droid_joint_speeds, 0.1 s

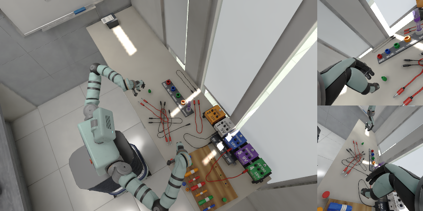R joints 65 92 -18 105 149 -97 7, 480 -300 243, 0 0 -100, 49 87 0, 20, tips 13 23 104, 18 55 105, 3 56 105. L joints 107 83 -63 127 117 -119 128, 495 230 213, 0 0 -100, -93 -36 0, 20, tips 13 -23 104, 18 -56 105, 3 -55 105. Torso joints 140. Base. Camera 315 -536 1509, 15 40 -90, 86 -51 -8

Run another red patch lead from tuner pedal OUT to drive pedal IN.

[0.01, -0.01, -0.01, -0.01, -0.01, -0.01, 0.00, 0.75, 0.000, 0.000, 0.000, 0.000, 0.000, 0.000, 0.000, 0.000, 0.000, -0.26, -0.02, -0.06, 0.20, -0.34, 0.18, 0.11, 0.75, 0.000, 0.000, 0.000, 0.000, 0.000, 0.000, 0.000, 0.000, 0.000, 0.000, 0.000, 0.000, 0.00]
